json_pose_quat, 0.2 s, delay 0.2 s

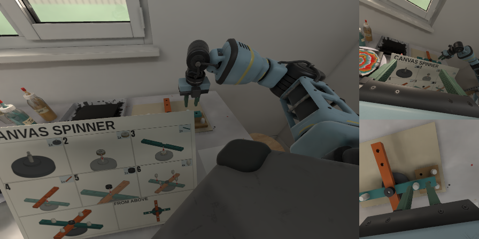R 486 -397 121, 16 -12 -98, -56 -83 1, 33. L 432 126 351, 57 -72 -39, -71 -68 21, 110. Base. Head -43 43. Camera 201 -57 430, 53 -51 -68, -69 -73 0
{"right": {"position": [0.486, -0.397, 0.121], "rotation": [0.033, 0.950, -0.294, 0.097], "gripper": 0.033}, "left": {"position": [0.432, 0.126, 0.351], "rotation": [0.293, 0.789, -0.274, 0.466], "gripper": 0.110}, "base": [0.000, 0.000, 0.000], "head": [-0.759, 0.744]}

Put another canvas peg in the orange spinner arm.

{"right": {"position": [0.477, -0.457, 0.092], "rotation": [0.000, 0.955, -0.296, 0.002]}}
